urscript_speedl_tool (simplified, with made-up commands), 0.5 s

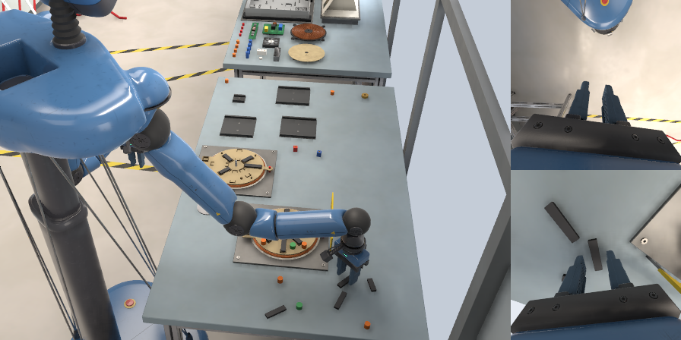R 268 1283 1029, 0 100 0, -63 0 78, 37. L -453 1358 1633, 0 100 0, -97 0 25, 25. Base. Camera 2174, 0 65 76, 100 0 0

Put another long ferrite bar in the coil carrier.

right: speedl(in_tool([0.003, 0.000, 0.031, 0.00, 0.00, 0.00]), a=5)
right: rq_move(155)
left: speedl(in_tool([0.000, 0.000, 0.000, 0.00, 0.00, 0.00]), a=5)
left: rq_move(188)
set_base([0.000, 0.000, 0.000])
